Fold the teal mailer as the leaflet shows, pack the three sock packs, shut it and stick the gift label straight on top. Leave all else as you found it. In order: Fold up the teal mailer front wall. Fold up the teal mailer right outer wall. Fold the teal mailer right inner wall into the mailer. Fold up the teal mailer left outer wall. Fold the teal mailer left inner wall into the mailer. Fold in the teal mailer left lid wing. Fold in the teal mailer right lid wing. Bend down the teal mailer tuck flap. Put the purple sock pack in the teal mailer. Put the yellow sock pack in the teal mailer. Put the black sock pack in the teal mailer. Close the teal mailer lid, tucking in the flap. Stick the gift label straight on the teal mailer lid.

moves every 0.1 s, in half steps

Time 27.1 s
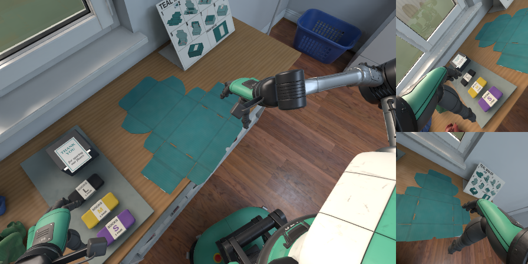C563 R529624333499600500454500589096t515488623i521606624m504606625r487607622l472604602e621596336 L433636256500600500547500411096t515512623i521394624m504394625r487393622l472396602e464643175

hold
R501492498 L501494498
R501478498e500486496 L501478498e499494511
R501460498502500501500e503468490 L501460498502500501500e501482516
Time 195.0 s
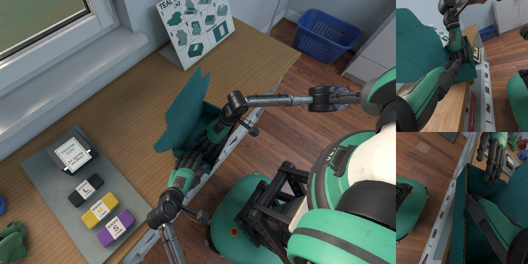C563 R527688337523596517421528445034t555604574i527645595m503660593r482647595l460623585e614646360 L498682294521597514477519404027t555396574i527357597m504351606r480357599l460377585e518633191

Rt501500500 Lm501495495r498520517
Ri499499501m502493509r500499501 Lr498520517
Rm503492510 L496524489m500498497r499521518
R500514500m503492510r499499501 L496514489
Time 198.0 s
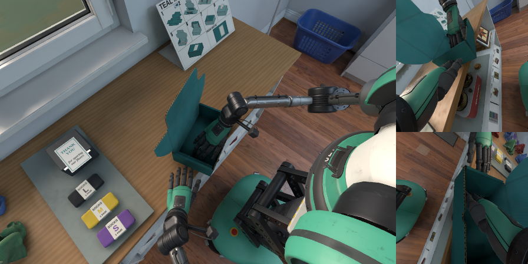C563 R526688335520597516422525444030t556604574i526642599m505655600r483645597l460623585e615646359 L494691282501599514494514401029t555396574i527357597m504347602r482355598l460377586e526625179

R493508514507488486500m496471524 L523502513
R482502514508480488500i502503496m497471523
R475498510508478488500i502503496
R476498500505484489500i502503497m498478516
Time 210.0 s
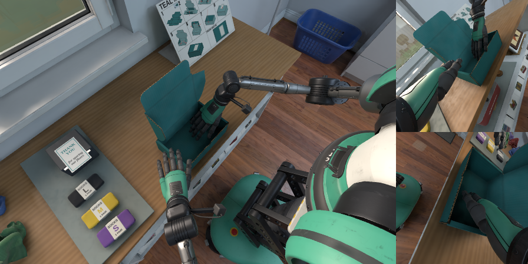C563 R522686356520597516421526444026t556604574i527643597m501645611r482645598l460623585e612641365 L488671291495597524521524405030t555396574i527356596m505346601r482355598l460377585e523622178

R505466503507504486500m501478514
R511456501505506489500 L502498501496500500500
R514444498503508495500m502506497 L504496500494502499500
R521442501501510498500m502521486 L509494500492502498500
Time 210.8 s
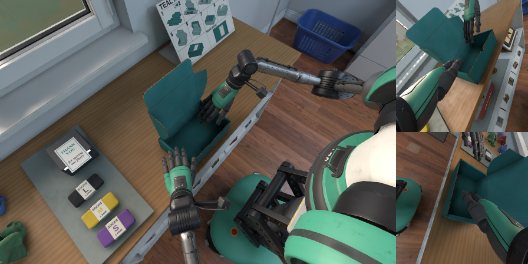C563 R531668360521597513416525452027t556604574i527644596m504648608r482645598l460623585e623638370 L492670292497599515518515403030t555396574i527356596m505346601r482355598l460377585e519622181

R578494573485508526500 L533492523481506498500
R565502569490508522500 L524492529479506497500
R549504564491508518500 L513492537475506497500
R537506562493506514500 L504494546471506495500
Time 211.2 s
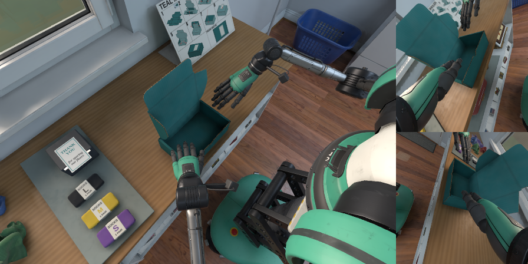C563 R545666376503600502410504456030t556604574i527644596m504654602r482645598l460623585e643636370 L498668297500600498515498401030t555396574i527356596m505346601r482355598l460377585e512628192

R529508565494506513500 L501498554470508497500
R521508568494506513500 L498504555472508498500
R515508567494506513500 L497512552472508498500
R507508563494506513500 L494526546474508499500
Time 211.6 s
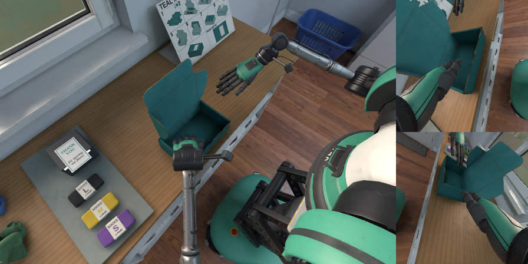C563 R549668389493600497408493460030t556604574i527644596m504654602r482645598l460623585e649634369 L498669307503597476509476403030t555396574i527356596m505346601r482355598l460377585e505636214

R500510555495506511500 L492542540476508500500
R489510546497506512500 L492554531480508499500
R481508540497504512500 L492558525482506500500
R472508535497500510500 L494556513488504501500
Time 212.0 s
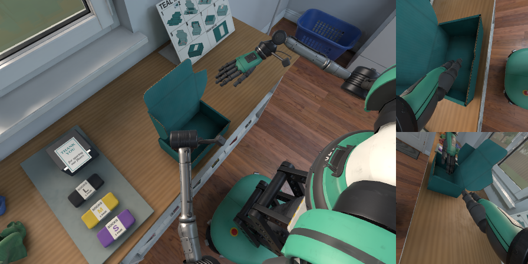C563 R548670398486599494408485464030t556604574i527644596m504654602r482645598l460623585e645636369 L496677313502593462504462408030t555396574i527356596m505346601r482355598l460377585e504639229

R466510535496498509500 L498552504
R459512534497496507500 L501548494
R454512531498494508500 L502546487m500501502
R449512529498492508500 L501546480
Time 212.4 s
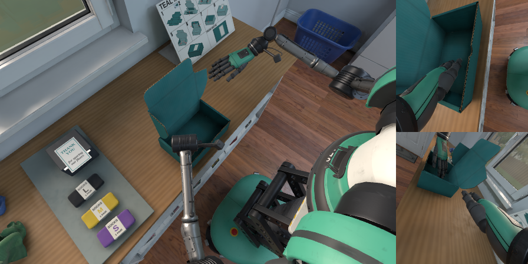C563 R539672405479597491410477462030t556604574i527644596m504654602r482645598l460623585e634636371 L495686314500593464504464407032t555396574i527356596m505342596r482355598l460377585e506640227

R449514527497494505500 L501542479m500504505
R465510519 L501536483i500501501m500507509r500499499
Lm500508511r501500500
R496502503502500501500 Li500503504m500510514r501502502
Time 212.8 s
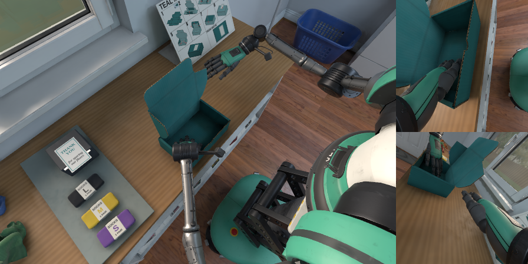C563 R532673408477597489412474460030t556604574i527644596m504654602r482645598l460623585e626636373 L495688312499595468504468405035t555396574i527354594m504338590r482352594l460377585e507640222

Lm500512516
R498502504 Li500504505m500513517r501503504
Lm500514517r501503503
Li501504505m500515518r501502502
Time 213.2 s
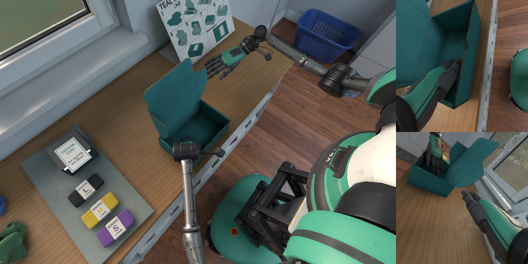C563 R533673409477597489412474459030t556604574i527644596m504654602r482645598l460623585e626636372 L495688312499595469504469405034t555396574i526355596m504340592r482354597l460377585e507640222

R496502503 Lm500517519r501503502
R496504505 Li501504504m500519520r501502501
Li501502502m500520521r501503502
Li501502502m500521521r501501499
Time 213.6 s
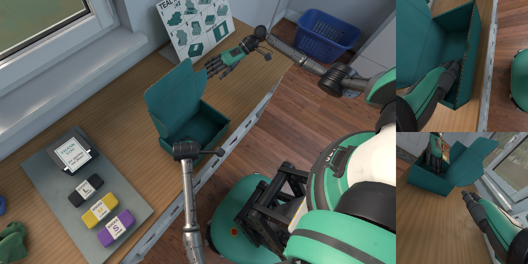C563 R532674409476597489412474459030t556604574i527644596m504654602r482645598l460623585e625636373 L495688313499595469504469405032t555396574i527357597m504341595r482356599l460377585e507640223

Li500503502m500521522r501500498
Lm500522522r501499497
R490502506500498500500 L501532485m501523523r501500498
R478504514500494500500 L501538485i500504504m501524524
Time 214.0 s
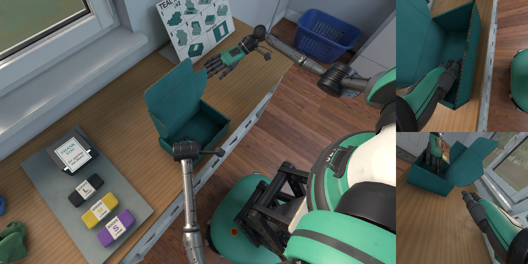C563 R532674409476597489413474459030t556604574i527644596m504654602r482645598l460623585e625636373 L495688313499595469504469405032t555396574i527358597m504341594r483355596l460377585e507640222

R463506498500492500500 L501540485i500503503m501525525r500500501
R451508463498490499500 L501540485m501526525r499499501
R465508439 Lm501527526
R502506436500502500500 Lm501529527r500501502
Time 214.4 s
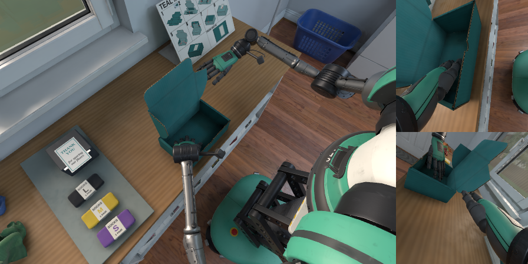C563 R524675403477597487415474454030t556604574i527644596m504654602r482645598l460623585e619636372 L495688313499596471504471404031t555396574i527358598m504341595r482354596l460377585e507640222

R536502444500508500500 Li500502503m501530527r500501501
R547500447500508500500 Lm501530527
R546500446498508499500i501500500 Li500502503m501529526
R542500445498508499500 Li500501502
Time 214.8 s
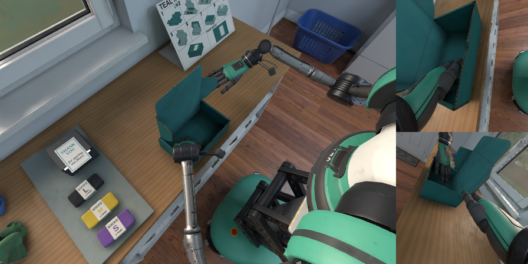C563 R535674390477597490412474461030t556604574i522643597m504654602r482645598l460623585e635641367 L495688313499596472504472404030t555396574i527359599m504343597r482355597l460377585e507640222

R537498442500510500500i504500500 Li500500501m501529526
R527498440500512500500i505500500 Li500499500m501530526
R511496439500516500500
R498494439497516501500i506501500 Li500501501
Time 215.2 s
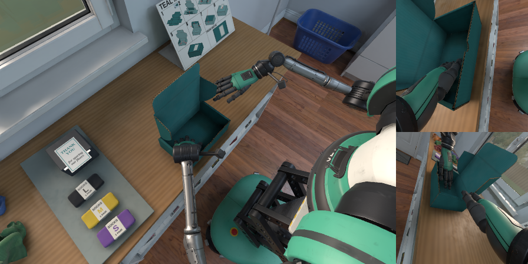C563 R540673378475597493408474471029t556604574i527643597m500652603r482645598l460623585e648642361 L495688313499596472504472404031t555396574i527358599m504343597r482355597l460377585e507640221

R484492432498522499500i501500500m504501498 Li500502502m502531526
R467490420500528500500m504501498e505526458 Li500498498
R452488424502532501500m505502498e479538450
R438488444500530500500m505502498 Li500497497
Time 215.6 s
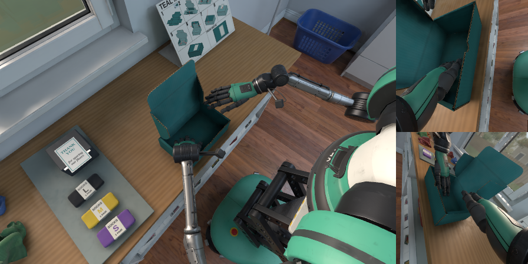C563 R535671365474597497404474488029t556604574i527643597m503652603r482645598l460623585e650647352 L495688313498596472504472404031t555396574i527357598m504343597r482355597l460377585e507640222

R432490476500524500500i499500500m504502498 Li500501501
R434498508500514500500r501501499 Li500502501
R439506526502508501500m499500500 Li500499498
R442512534
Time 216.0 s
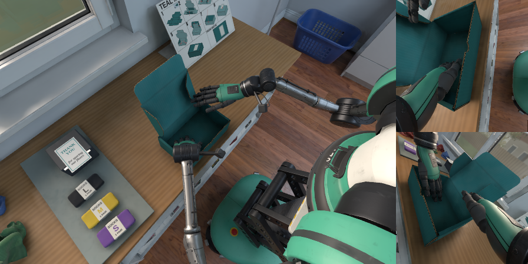C563 R523670363474597500403474500030t556604574i527643597m507654601r484644599l460623585e638652349 L495688313498596472504472404031t555396574i527358599m504343597r482355597l460377585e507640222

R455512529500504500500m497499501r499502498
R475506519m497499501r498502497 Li501498496
R509502500498500499500m499500500r496502497 Li501498496
R548498488499496497500 Li501498496
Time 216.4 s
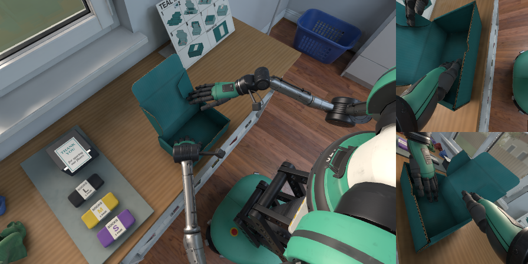C563 R520671366473596500404473501030t556604574i527643597m504653602r485646596l460623585e634652350 L495688313498596472504472404031t555396574i527357598m504343597r482355597l460377585e507640222

R578494484499496497500r495501499 Li500498496
R591490486499496497500 Li500498495
R584484491r500499501e585476490 Li500498494
R569474500499500497500r501499502 Li500498495m502530525
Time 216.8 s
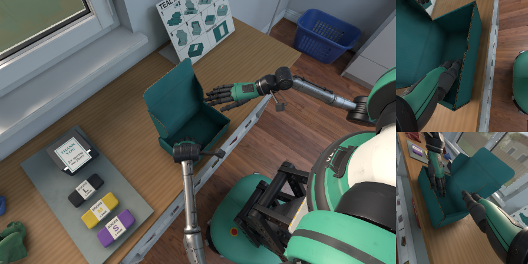C563 R536669363473596500404473499030t556604574i527643597m504654602r481646596l460623585e651648349 L495688313498596472504472404031t555396574i527356595m504343597r482355597l460377585e507640222

R555464511499504497500 Li500500501
R545456517r501499501 Li500502504
R532464516499502497500r501500499 Li500502504m502532527
R515482510
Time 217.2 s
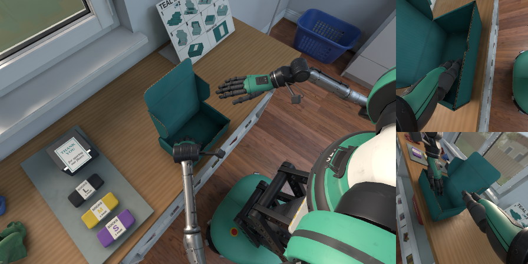C563 R546660366474596501404474501030t556604574i527643597m504654602r482645597l460623585e660644349 L495688313498596472504472404031t555396574i527357597m505343597r482355597l460377585e507640222

Rr500500499
Rr500500501
hold
Lm501532527
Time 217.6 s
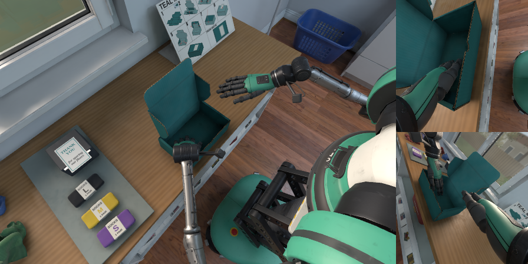C563 R547660366474597501403474501030t556604574i527643597m504654602r482646597l460623585e660643350 L495688313498596472504472404031t555396574i527356597m505343597r482355597l460377585e507640222

R493504505r500499500
R481518522500494500500r500501498
R468534540500488500500r500501499
R460542547500482500500r499500500
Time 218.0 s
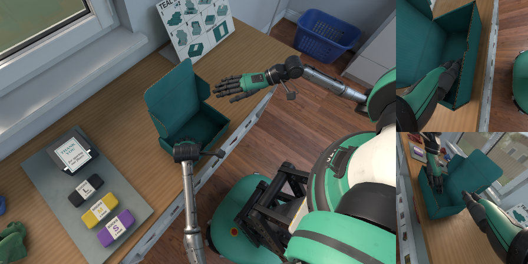C563 R544663370474597500403474497030t556604574i527643597m504654602r482646596l460623585e658643353 L495688313498596472504472404032t555396574i527356597m504343597r482355597l460377585e507640222

R458540537500482500500r500499502
R454528494r500499501
R448518446500504500500
R442510426500514500500e456542457 Lm502532527
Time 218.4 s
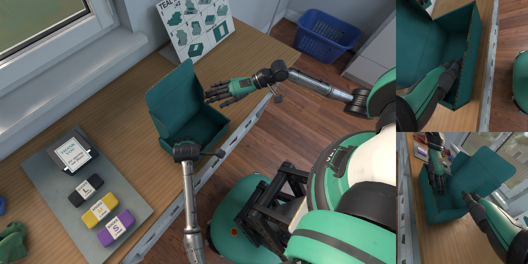C563 R533669367475597498404474492030t556604574i527643597m503653602r482643600l460623585e649646355 L495688313498596472504472404031t555396574i527356597m504343597r482355597l460377585e507640221

R440508436499518502500r500499500 Lm502529525
R444508460499516502500r500499500
R452508484500512500500m501500500r500499500 Lm502532527
R457510502500510500500r500504495
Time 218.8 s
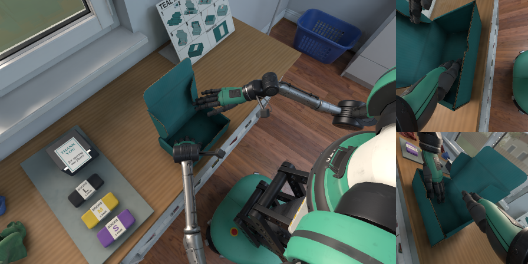C563 R523670359474597501404474503030t556604574i527643597m504653602r483639604l460623585e640652347 L495688313498596472504472404031t555396574i527356597m504343597r482355597l460377585e507640222

R462512511500508500500r500506493
R466512515500506500500r499506492
R470510517501504498500r499506492
R471510519501504498500r499505493
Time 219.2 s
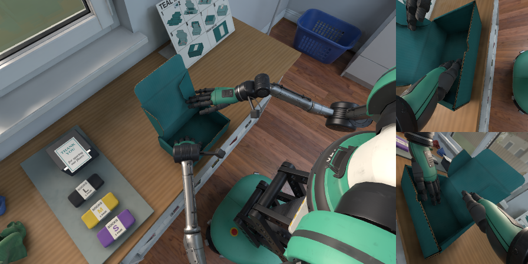C563 R518672361474596502404474506030t556604574i527643597m504653602r483642601l460623585e634654346 L495688313498596472504472404031t555396574i527356597m504343597r482355597l460377585e507640222

R473512518498506499500r499505492
R481508513498504499500r499505492
R495504506r497505492
R532498498501494498500r496504492
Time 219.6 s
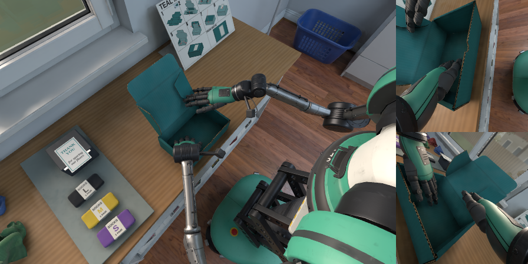C563 R516673363473596502404473508030t556604574i527643597m504653602r485644599l460623585e631654346 L495688313498596472504472404031t555396574i527356597m504343597r482355597l460377585e507640222

R571492492499488497500r496504492
R592484493499488497500r496501496
R595478497499490497500r498501497
R583472507r501499503e582468506
